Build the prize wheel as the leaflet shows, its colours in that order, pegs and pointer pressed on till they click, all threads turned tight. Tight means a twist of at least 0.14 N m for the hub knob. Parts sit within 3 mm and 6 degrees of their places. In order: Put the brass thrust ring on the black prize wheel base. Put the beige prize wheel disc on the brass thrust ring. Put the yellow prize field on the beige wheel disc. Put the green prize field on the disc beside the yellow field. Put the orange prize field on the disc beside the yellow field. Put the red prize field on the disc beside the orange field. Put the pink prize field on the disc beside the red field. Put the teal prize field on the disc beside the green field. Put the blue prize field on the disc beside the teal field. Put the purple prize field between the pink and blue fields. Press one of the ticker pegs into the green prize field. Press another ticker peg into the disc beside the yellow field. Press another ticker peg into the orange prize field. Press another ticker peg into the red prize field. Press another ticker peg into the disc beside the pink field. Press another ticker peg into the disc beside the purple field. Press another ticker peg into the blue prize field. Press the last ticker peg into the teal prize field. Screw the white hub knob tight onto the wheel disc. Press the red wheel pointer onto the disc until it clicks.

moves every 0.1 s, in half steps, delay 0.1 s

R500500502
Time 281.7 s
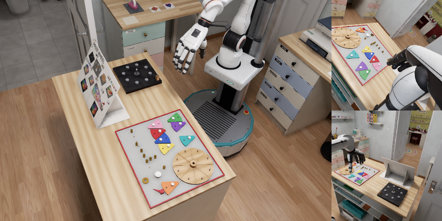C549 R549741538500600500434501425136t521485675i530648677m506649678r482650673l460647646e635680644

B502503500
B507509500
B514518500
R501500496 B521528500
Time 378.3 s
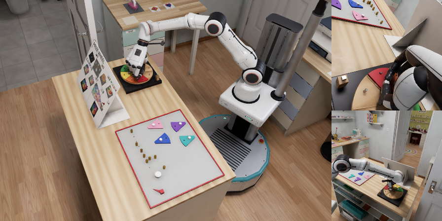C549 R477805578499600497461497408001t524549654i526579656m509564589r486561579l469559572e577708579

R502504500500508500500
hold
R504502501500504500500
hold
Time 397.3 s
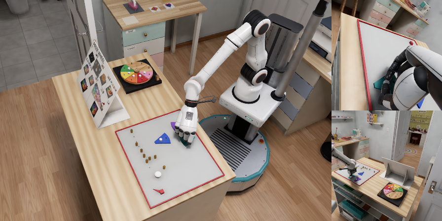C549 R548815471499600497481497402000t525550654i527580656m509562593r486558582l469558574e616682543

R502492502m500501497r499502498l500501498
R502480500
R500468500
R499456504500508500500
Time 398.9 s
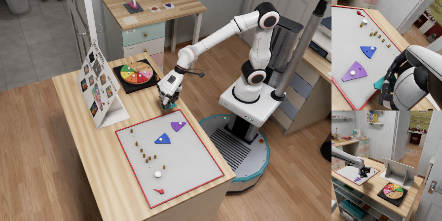C549 R519795517499600496428497431000t524550654i527580656m509563589r485560580l469560572e628679554

R440500597504530503500
R442500598504530501500
R443500596504530501500
R440500597504530503500
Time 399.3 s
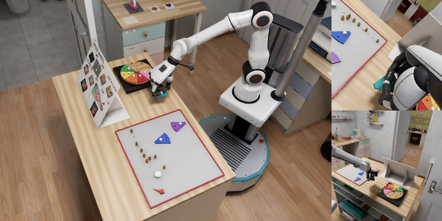C549 R508795536498600497416497446000t524550654i527579656m509563589r485560580l469560572e624679556

R442500598504530503500
R443500596502530500500
R441500595502530500500
R443500596504528503500
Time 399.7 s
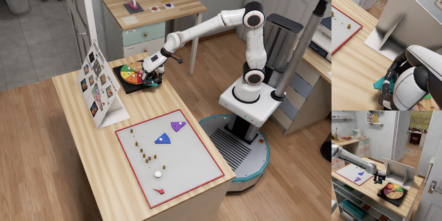C549 R495795556498600497406497466000t524550654i527580656m509563589r485560580l469560572e616681559

R443500596504528503500t502510496m500501500r500501499
R443500596502530502500
R441500595502530502500
R443500594504530501500
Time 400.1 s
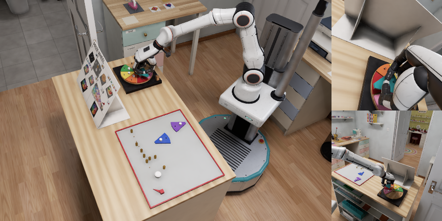C549 R482795577498600498401497488001t524550654i527580656m509564589r486561579l469560572e606685564

R443500594504530501500
R446500590504530503500
R451506583504528503500
R466520555504522503500
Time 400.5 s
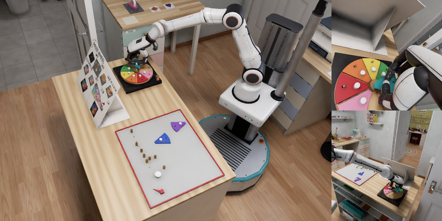C549 R469795597498600499400498510001t525550654i527580656m509564589r486561579l469560572e596691570

R481530529504516503500
R494522511
hold
R502500500
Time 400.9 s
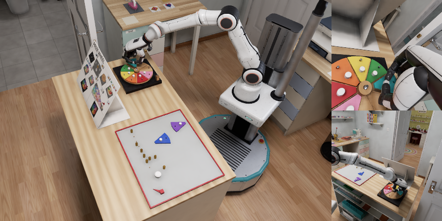C549 R465800603497600500402497519001t525550654i527580656m509564589r486561579l469560572e590695572

hold
hold
hold
R502500500
R504500501500502500500
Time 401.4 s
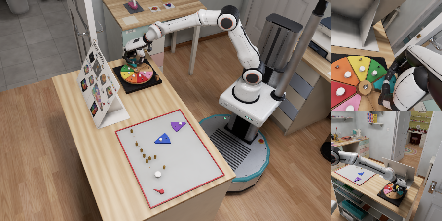C549 R465800603497600500402497519001t525550654i527580656m509564589r486561579l469560572e590695572

hold
R502498498
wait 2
R501502496
R499506494500502500500
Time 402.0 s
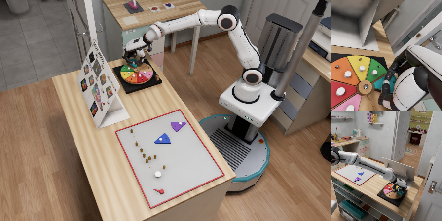C549 R466800603497600500402497520001t525550654i527580656m509564589r486561579l469560572e590695572

R501506496
R502504498
R502504500
R500504502
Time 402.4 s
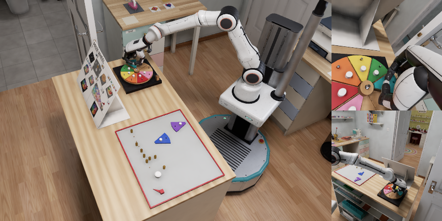C549 R465802603497600500402497521001t525550654i527580656m509564589r486561579l469560572e590695572

R500504500
R502504498
hold
hold
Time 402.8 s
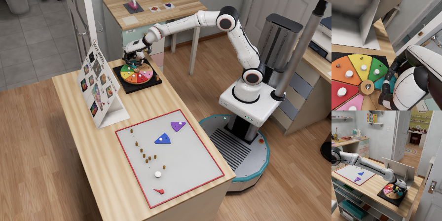C549 R465803603497600500402497521001t525550654i527580656m509564589r486561579l469560572e589696572

hold
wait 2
R502496498t503510496
hold
hold
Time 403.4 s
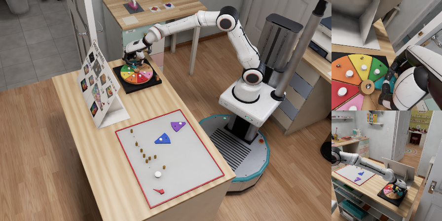C549 R465803603497600500402497521001t525550654i527580656m509564589r486561579l469560572e589695572

hold
R504502501500490500500
R504506501500482500500
R502506500500498500500
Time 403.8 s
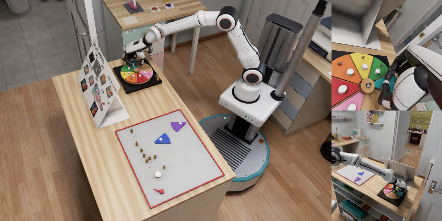C549 R465804603497600500401497516001t526550654i527580656m509564589r486561579l469560572e589696572

R498504498500520500500
R498500498500512502500
R504500501500488500500
R506500503500482500500
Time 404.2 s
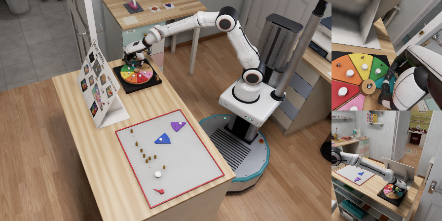C549 R465805603498600500401498517001t526550654i527580656m509564589r486561579l469560572e589696573

R502500500500498502500
R500500498500510500500
hold
hold
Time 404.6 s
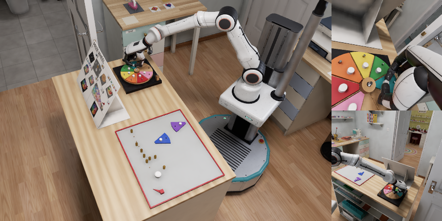C549 R465805603497600500402497518001t526550654i527580656m509564589r486561579l469560572e588696573

hold
Rt501508497i501492496
R502494498t500503499i500497499
Rt500499500i500501500
Rt500499500
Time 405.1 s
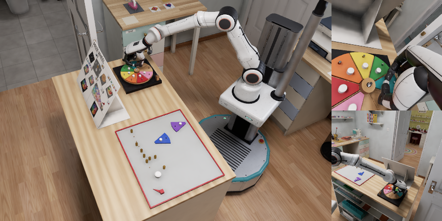C549 R465805603497600500402497518001t526549654i526580656m509564589r486561579l469560572e589696573

Rt500498500i500502500
R500494498t500498500i500502500
R503476496500502502500t500495500i499506499m500499502r500499501l500499501
R506458491500504502500t499490500i498512500m500499508r500498506l501498505
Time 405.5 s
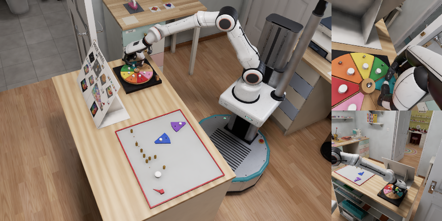C549 R465804603497600500402497518005t525547654i526583656m509564589r486561579l469560572e589696572

R512464468500512500500i498512500m500499508r500498505l500498504
R520484441500518498500t499495500m500500509r500498509l501497508
R524496429500522498500m500500508r500499506l500499505
R524498429500522500500m500499507r500500505l500500505
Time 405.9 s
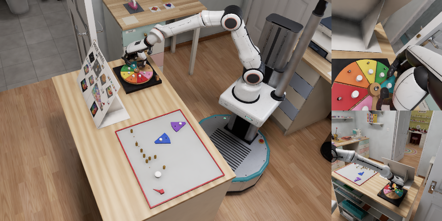C549 R468798594497600500404497528020t524538654i524595656m509563599r486558587l469556579e594692568

R525500425500520498500m500499505r500500503l501500502
R526500421500522498500r500500503l501500502
R529498414500524498500l501500502
R533498404500526498500r500499502l501500502
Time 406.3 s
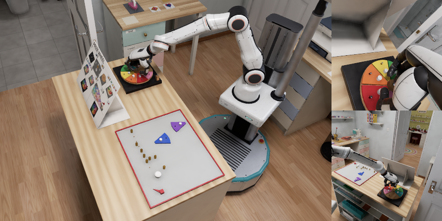C549 R474798575497600501412497547019t524538654i524596656m509562605r486558592l469556583e600687558

R534500398500528498500
R537500395500530498500l501499501
R537500393500530498500
R537502395501530496500
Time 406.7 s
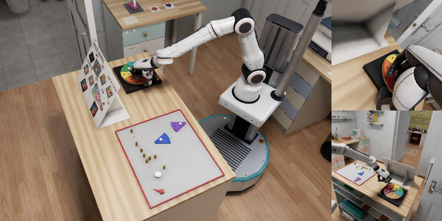C549 R481798556496600502423496564019t524538654i524596656m509562605r486557593l470556584e602686551

R537504395501530496500
R537502395499530496500
R539500393499530496500
R539502393499530496500
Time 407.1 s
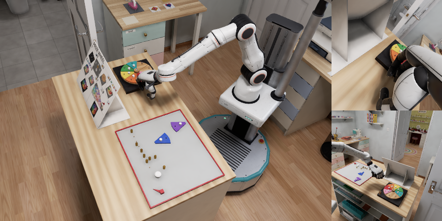C549 R489798530497600503442496582019t524538654i524596656m509562605r486557594l470556584e600689539

R537502393498530498500
R537502395499530496500
R538502397499530496500
R539502395497530495500
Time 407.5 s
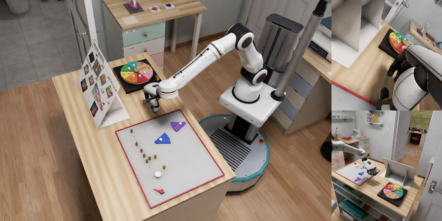C549 R496798510497600504461495592019t524538654i524596656m509562605r486557594l470556584e597693530

R537502395497528495500
R537504395499530496500
R539504395498530498500
R538508397496530497500
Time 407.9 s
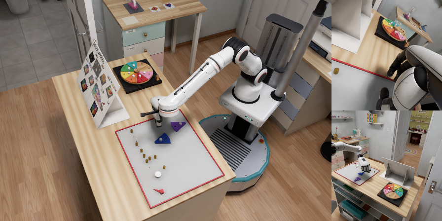C549 R505798485498600504486495599019t524538654i524596656m509562605r486557594l470556584e591705514

R535522405496530497500
R528538422499528496500
R518548454497522495500
R507546483496516497500
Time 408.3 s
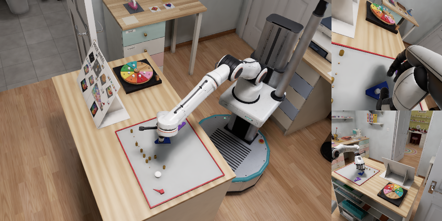C549 R511805468499600505507495600019t524538654i524596656m509562605r486557594l470556584e586720502

R503528496
R502508500
hold
hold
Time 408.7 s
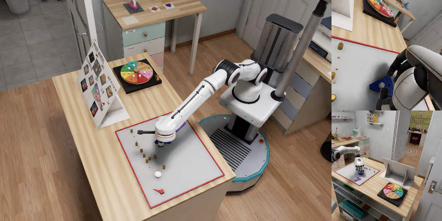C549 R511808467500600504510496599019t524538654i524596656m509562605r486557594l470556584e585722502

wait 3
R500500502
hold
hold
R502498502
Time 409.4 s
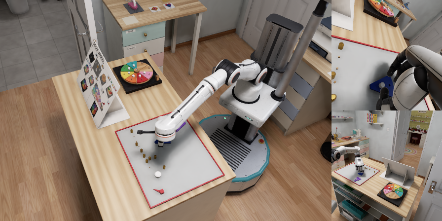C549 R511809467500600503510497599019t524538654i524596656m509562605r486557594l470556584e585722502

hold
R502502502t500505500i500495500
R501508504
R501514504i500495500
R501518504i501495500
R502518502t500501500i501495500
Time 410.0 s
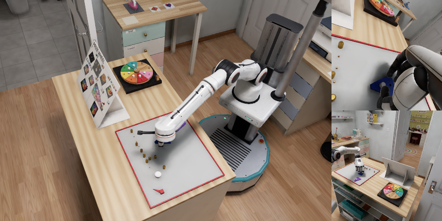C549 R511811468500600503510497599013t524543654i524591657m509562605r486557594l470556584e584723502

R502514502t500501500i501495500
R502510502t500503500i500495500
R502508502t500503500i500495500
R502506500t500504500i500495500
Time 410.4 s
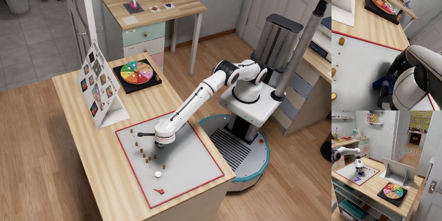C549 R511814468500600503510497599008t524544654i525586657m509562605r486557594l470556584e584723501

Rt500499500i500495500
hold
R502506502i500496500
Ri500496501
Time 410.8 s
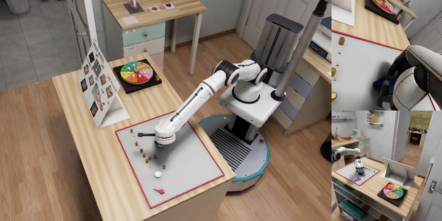C549 R511815468500600503510497599004t524545654i526579656m509562605r486557594l470556584e584724501

Ri500500501
Rt500505499i500498499m500500499r500501499l500500499
Rt501510497i501496497m500500496r500500496l500500496
Rt501513496i501492496m500500495l501500496
Rm500500495r500500496l501501496
Ri502491496m500500495r500500496l501501496
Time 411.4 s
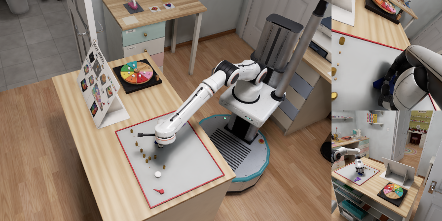C549 R511815468500600503510497599001t524548653i526578655m509562602r486557590l470556581e584724501

Rm500500496r500500496
Rm500500496r500501496l500501497
Rm500500496r500501496l500501497
hold
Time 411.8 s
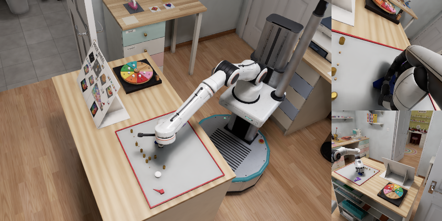C549 R511815468500600503510497599001t524548653i527578655m509562596r486557586l470557577e584724501

Rm500500496r499501496l500501497
R501500504
R501496504m500501497r499502498l500501498
R502486502
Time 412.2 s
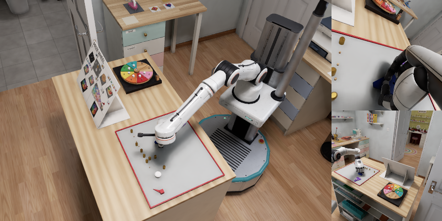C549 R511815468500600503510497599001t524548654i527578655m509562591r486558581l469558573e584724501

R502472500t502510496m500502498r500502499l500501499
R502460502500498500500
R499452506500494500500r500502498
R496446526500490500500
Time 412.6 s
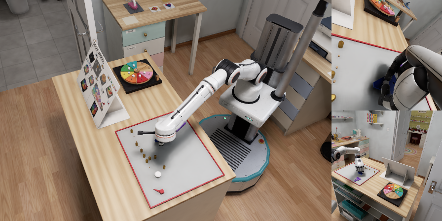C549 R511808468500600503509497600001t524548654i527578656m509564589r486560580l469560572e585720503

R489438551500486500500
R483444576500486500500
R478460594500484500500
R474480603502484500500
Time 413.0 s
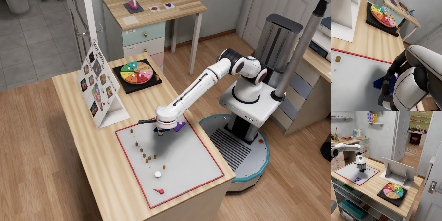C549 R508798478500600503500497600001t524548654i527578656m509564589r486561579l469560572e589710510

R476490603502486500500
R476496605502486500500
R475498607502486500500
R474498605502486502500
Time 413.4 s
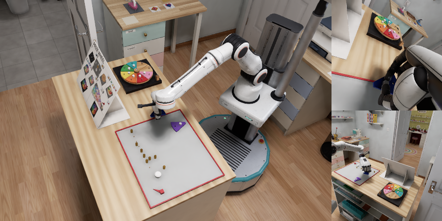C549 R503795501500600502488498599001t524548654i527578656m509564589r486561579l469560572e592699523

R473498607502486502500
R475498607502486502500
R476500605502484502500
R476498605502484502500
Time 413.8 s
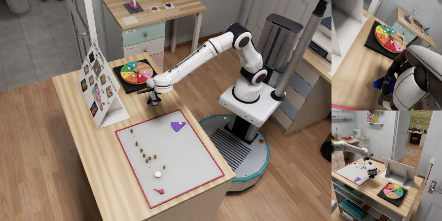C549 R496795527500600502475498597001t524548654i527578656m509564589r486561579l469560572e596692536

R475498607502486502500
R474498605504486503500
R474498605504486503500
R475498607502486502500
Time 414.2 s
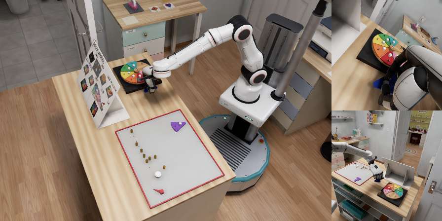C549 R491795547499600502465498594001t524548654i527578656m509564589r486561579l469560572e598689543

R475498607502484502500
R473498609502484502500
R474496605502486502500
R473496607502486502500
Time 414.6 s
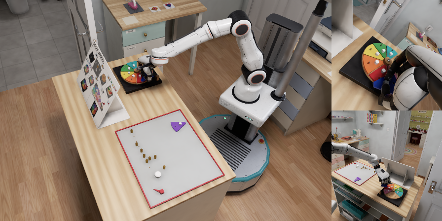C549 R485795570500600502454498589001t524548654i527578656m509564589r486561579l469560572e598688551

R473498607502486502500
R476500603504486503500
R477502596503484505500
R483510574501488504500
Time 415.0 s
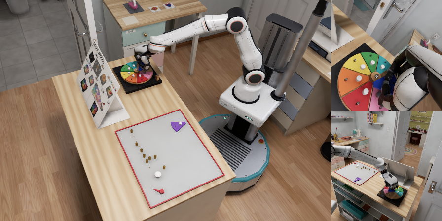C549 R478796596500600502443498582001t524548654i527578656m509564589r486561579l469560572e595690561

R490526545502492502500
R495526517
R499512504502498502500
hold
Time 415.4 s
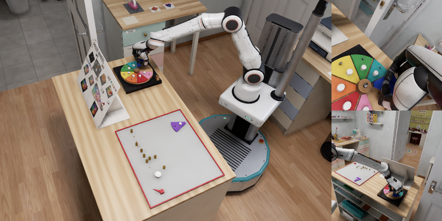C549 R476800604499600502438498578001t524548654i527578656m509564589r486561579l469560572e593692564

hold
hold
hold
hold
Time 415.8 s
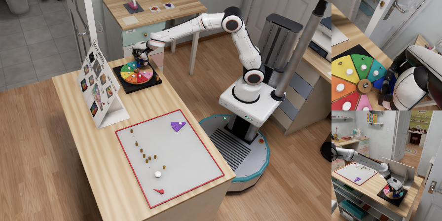C549 R476800604498600502438497578001t524548654i527578656m509564589r486561579l469560572e593691564

hold
R502498498
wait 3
R502500498500502500500
R503504496500504500500
R503506496
R502504498
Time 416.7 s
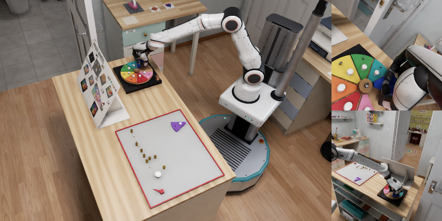C549 R476801604498600502439497579001t524548654i527578656m509564589r486561579l469560572e593692564

R502504500
R502504502
R502506500
R502508498
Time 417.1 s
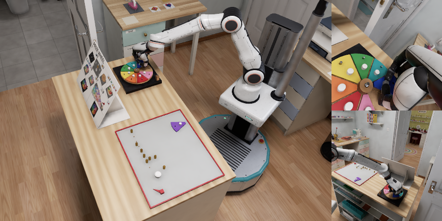C549 R476803604498600502439497579001t524548654i527578656m509564589r486561579l469560572e592692564

hold
hold
hold
hold
